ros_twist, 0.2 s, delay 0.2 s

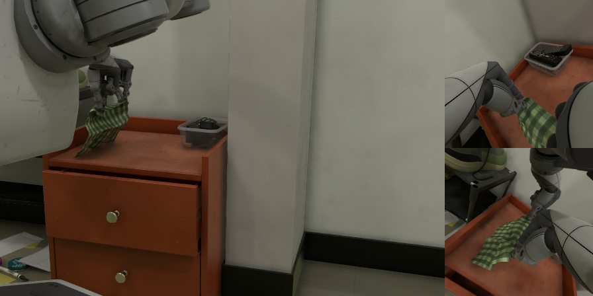R 604 311 545, -1 4 -100, 93 37 1, 0, tips 17 41 134, 19 54 135, 7 48 68, -11 47 60. L 728 350 547, -2 -14 -99, -98 19 0, 0, tips 17 -42 134, 18 -56 136, 7 -48 68, -11 -46 60. Camera -393 -686 789, 82 51 -25, 53 -85 2

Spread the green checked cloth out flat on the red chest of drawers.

right_twist: {linear: {x: 0.019, y: -0.066, z: -0.067}, angular: {x: 0.00, y: 0.00, z: 0.00}}
right_gripper: {position: 0.000}
right_thumb: {thumb_x: 0.000, thumb_y: 0.000, thumb_z: 0.000}
right_index: {index_x: 0.000, index_y: 0.000, index_z: 0.000}
right_middle: {middle_x: 0.000, middle_y: 0.000, middle_z: 0.000}
right_ring: {ring_x: 0.000, ring_y: 0.000, ring_z: 0.000}
left_twist: {linear: {x: 0.022, y: -0.069, z: -0.067}, angular: {x: -0.01, y: 0.00, z: 0.07}}
left_gripper: {position: 0.001}
left_thumb: {thumb_x: 0.000, thumb_y: 0.000, thumb_z: 0.000}
left_index: {index_x: 0.000, index_y: 0.000, index_z: 0.000}
left_middle: {middle_x: 0.000, middle_y: 0.000, middle_z: 0.000}
left_ring: {ring_x: 0.000, ring_y: 0.000, ring_z: 0.000}
